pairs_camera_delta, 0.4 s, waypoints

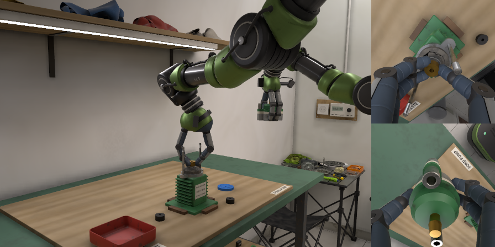R 300 -29 1178, -1 99 13, 14 13 -98, 49, tips 0 -33 145, 12 34 146, -12 33 146. L 20 106 937, -9 99 12, 99 10 -8, 10, tips 0 15 144, 12 -12 146, -12 -12 146. Base. Camera 366, 0 -99 -12

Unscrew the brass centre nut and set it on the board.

R: position x=+0 y=-1 z=+0 grip=-15 thumb thumb_x=+0 thumb_y=+23 thumb_z=-7 index index_x=+0 index_y=-18 index_z=-4 middle middle_x=+0 middle_y=-17 middle_z=-4 | L: position x=+1 y=-2 z=+0 rotation rx=+0.5 ry=-13.2 rz=-2.1 grip=-10 thumb thumb_x=+0 thumb_y=-11 thumb_z=-4 index index_x=+0 index_y=+8 index_z=-3 middle middle_x=+0 middle_y=+8 middle_z=-3 | base forward=+0 left=+0 turn_left=+0.0
